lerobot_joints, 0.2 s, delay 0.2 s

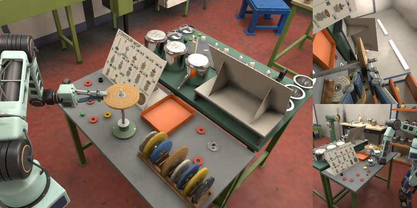R joints -46 66 8 100 -84 100 76, 497 156 244, 65 -76 1, -1 1 100, 11. Torso joints 435. Base. Camera -34 -514 1046, 57 40 -71, 61 -79 4
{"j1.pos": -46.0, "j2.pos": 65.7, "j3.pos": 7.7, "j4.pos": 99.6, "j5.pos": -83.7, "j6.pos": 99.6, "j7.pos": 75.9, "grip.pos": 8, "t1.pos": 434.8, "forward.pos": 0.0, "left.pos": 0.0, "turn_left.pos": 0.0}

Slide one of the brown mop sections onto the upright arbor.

{"j1.pos": -46.8, "j2.pos": 78.9, "j3.pos": 6.6, "j4.pos": 89.8, "j5.pos": -84.0, "j6.pos": 97.7, "j7.pos": 79.1, "grip.pos": 0, "t1.pos": 434.5, "forward.pos": 0.1, "left.pos": 0.0, "turn_left.pos": 0.0}
